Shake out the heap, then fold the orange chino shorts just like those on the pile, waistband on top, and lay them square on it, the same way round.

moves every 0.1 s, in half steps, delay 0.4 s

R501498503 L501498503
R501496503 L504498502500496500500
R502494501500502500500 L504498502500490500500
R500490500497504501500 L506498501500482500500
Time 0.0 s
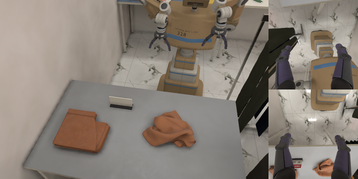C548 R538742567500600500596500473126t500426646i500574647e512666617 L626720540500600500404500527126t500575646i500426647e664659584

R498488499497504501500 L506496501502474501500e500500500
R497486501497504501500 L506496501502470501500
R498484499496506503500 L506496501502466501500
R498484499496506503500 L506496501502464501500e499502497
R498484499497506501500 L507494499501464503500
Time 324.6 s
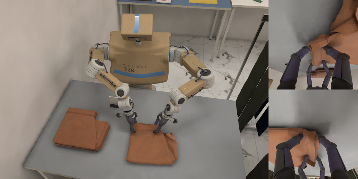C548 R490793432522597495514502599028t500463646i500507647e437702472 L522793430461592505486500401023t500535646i500495647e592714459

Rt500530490i500466474 Li500527480
Rt500526491i500474481
Lt500476491i500527479
Li500527479
Ri500474480
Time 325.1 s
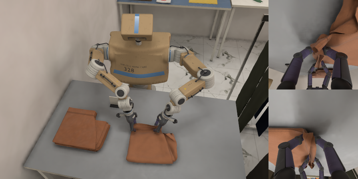C548 R490793432522597495514502599003t500472645i500491640e437702472 L522793430461592506486500401002t500525644i500507641e592714459

hold
R497500505t500526491 L498498504
hold
R497500505 L500496504
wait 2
L499498502t500475490
R499498506
hold
R497500505
Rt500526490
hold
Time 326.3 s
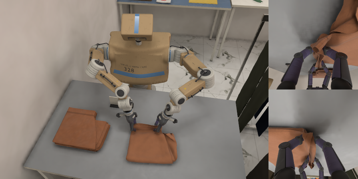C548 R490793432522597495514502599002t500472645i500491641e436702472 L522793430461592506486500401002t500526644i500508642e592714459

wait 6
R496492503498500499500 L497490501498500499500
R496482498496500500500 L496480498496500500500e497486501
R496472495493500501500 L497470494493500501500e503478504
R497464492492500503500 L497464492490500502500
R496458491490500502500 L498458490487500502500
R495454488488500501500 L498454487487500502500
R495454488488500501500 L498454487486500502500i500527479
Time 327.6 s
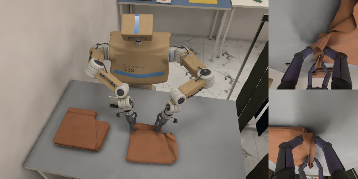C548 R490791432522597494514503599002t500472645i500491641e436701472 L522791430461592505486499401002t500526644i500508642e592712459

R495454488487500502500 L497454489486500502500
R497456489487500502500 L497456489487500502500
R496460491488500501500 L498460490490500502500
R495466493491500500500 L497468492491498500500
R496474495493502501500 L497476496493498501500
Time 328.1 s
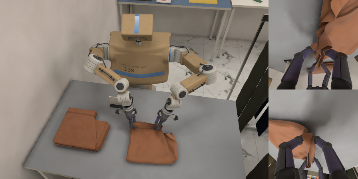C548 R489781428521597486514512598002t500472645i500491641e435694475 L522781426460591495486489402001t500526645i500508641e594707461

R496486498 L498484499
hold
hold
R496496503
R497494501 L499496502498500499500
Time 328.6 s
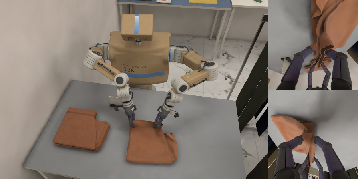C548 R489773425520595477514520597002t500472645i500490641e434689478 L521773423459590487487480403001t500526645i500508641e595703463

R496488491496498500500 L498486490494500499500
R493478478488498501500 L496476478488498501500
R492466464483498502500 L493464462483498502500
R490456454478496502500 L494454452478496502500
R488448449474496502500 L495444445476496503500
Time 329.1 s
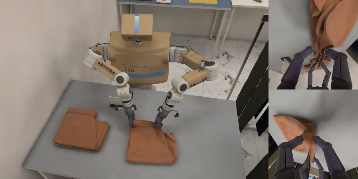C548 R489772425519595477514521597002t500472645i500490641e435689478 L521772423459590486487479403001t500526645i500508641e596702463

R486442448471496503500 L492438446474494502500
R487438455471496503500e504478513 L493436453471494503500
R488434462471496503500e501474516 L493432461471494503500
R491434475471496503500 L496432473471494503500
R492432485472496501500 L497428485471494503500
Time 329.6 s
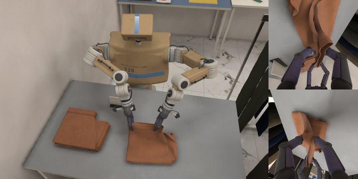C548 R487762413519590461510537592001t500472645i500490641e435686480 L520762411457586471489463408001t500526645i500508641e594699464

R494428495477498501500 L498424495474496502500
R495424502478498502500 L499422502478496502500e503468520
R493422505483498502500 L499418506481496502500
R493416505483498502500 L498414508483496502500
R491414504483498502500 L495412509484496501500
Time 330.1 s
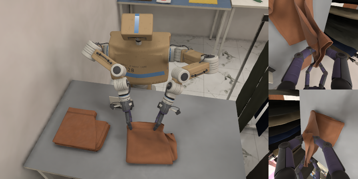C548 R486746405519579442506558581001t500472645i500490640e434679484 L518745402457575449494442419001t500526645i500509641e594694466

R491414504483498502500i500476481 L495412509484496501500
R490414506484498501500e497472532 L494412511484496501500
R490410506482500500500 L494410512483496502500
R489412508481500502500 L495410513483496502500
R489414508483498502500 L495412513483496502500
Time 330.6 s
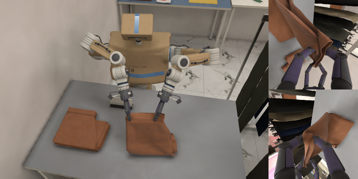C548 R485726405518570431502570572001t500472645i500490640e433671492 L518724402458566438497430428001t500527645i500509641e595685472

R487416507486498502500e491488518 L492414516484496501500
R486420509488498501500e491490513 L491418518488496501500
R484422514490496502500 L488418523491496500500
R484424523493496501500 L489422530493496501500
R482422531493496501500 L484420539493494501500e472462537
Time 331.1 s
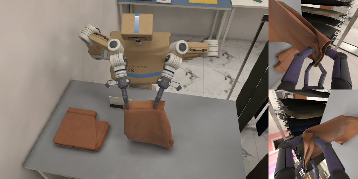C548 R484705405519560422500579561001t500472645i500489640e432664500 L516703405459556428500421439001t500527645i500509641e592677477

R481424537e486488522 L484422544495494502500e470462541
R478430538496496500500e485490519 L483426545495496502500
R480438535496496500500e486492522 L482436543495496502500
R483450529e491494518 L486448536
R486462522497500501500e495496506 L492460529497496501500
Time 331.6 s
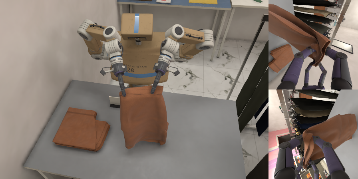C548 R481686410521555419497583555001t500472645i500489640e429660506 L513683411461551423502417444001t500527645i500509641e586668485

R493478514497500501500e496500500 L495476518497498501500
hold
hold
hold
hold
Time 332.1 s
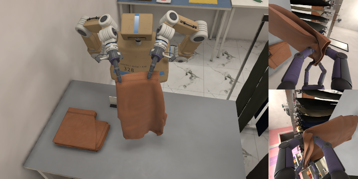C548 R477673417523552418495585553001t500472645i500489640e426658511 L510671419463548420504415447001t500527645i500509641e579661493

hold
hold
L503496504
hold
hold
